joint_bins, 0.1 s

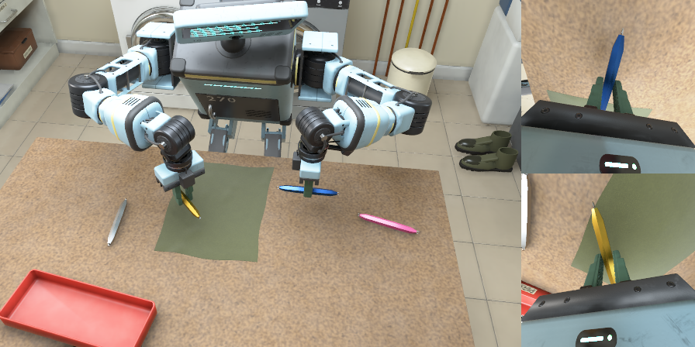R joints 138 19 -92 84 102 -94 22, 557 -68 84, 0 -1 -100, -68 73 -1, 19. L joints 132 50 -81 108 99 -103 -31, 495 246 93, -1 0 -100, 100 -2 -1, 19. Torso joints 280. Base. Camera 1357 225 995, -70 -8 -70, -12 99 1

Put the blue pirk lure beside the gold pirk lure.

126 123 132 131 127 127 106 18 128 128 128 128 128 128 128 18 128 128 128 128
